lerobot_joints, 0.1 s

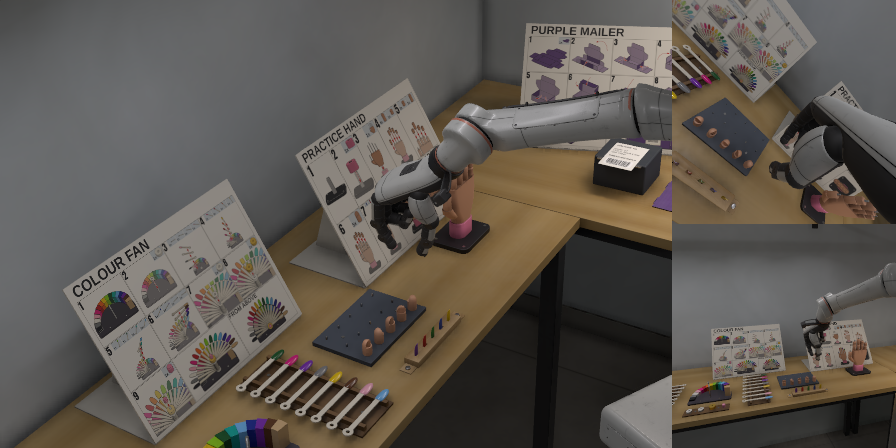R joints -36 3 103 -24 43 -4, 559 337 153, 9 -11 -99, 83 56 1, 23, tips 21 35 177, 22 97 178, 9 61 105, -14 57 93, -31 55 84. Torso joints 309. Base. Camera -857 1221 1200, 76 -40 -51, -49 -87 -6
{"j1.pos": -35.8, "j2.pos": 3.5, "j3.pos": 102.7, "j4.pos": -24.0, "j5.pos": 42.7, "j6.pos": -4.1, "grip.pos": 17, "thumb_x.pos": 21.3, "thumb_y.pos": 35.4, "thumb_z.pos": 176.6, "index_x.pos": 21.6, "index_y.pos": 97.3, "index_z.pos": 178.2, "middle_x.pos": 8.9, "middle_y.pos": 61.3, "middle_z.pos": 105.2, "ring_x.pos": -13.8, "ring_y.pos": 57.2, "ring_z.pos": 93.2, "little_x.pos": -30.6, "little_y.pos": 55.2, "little_z.pos": 84.5, "t1.pos": 308.9, "forward.pos": 0.0, "left.pos": 0.0, "turn_left.pos": 0.0}

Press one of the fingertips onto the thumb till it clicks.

{"j1.pos": -41.4, "j2.pos": 5.1, "j3.pos": 104.9, "j4.pos": -29.5, "j5.pos": 40.0, "j6.pos": 5.1, "grip.pos": 17, "thumb_x.pos": 21.4, "thumb_y.pos": 35.5, "thumb_z.pos": 176.6, "index_x.pos": 21.8, "index_y.pos": 96.3, "index_z.pos": 178.1, "middle_x.pos": 8.4, "middle_y.pos": 61.9, "middle_z.pos": 104.8, "ring_x.pos": -13.9, "ring_y.pos": 57.2, "ring_z.pos": 92.6, "little_x.pos": -30.0, "little_y.pos": 55.4, "little_z.pos": 83.7, "t1.pos": 308.9, "forward.pos": 0.0, "left.pos": 0.0, "turn_left.pos": 0.0}
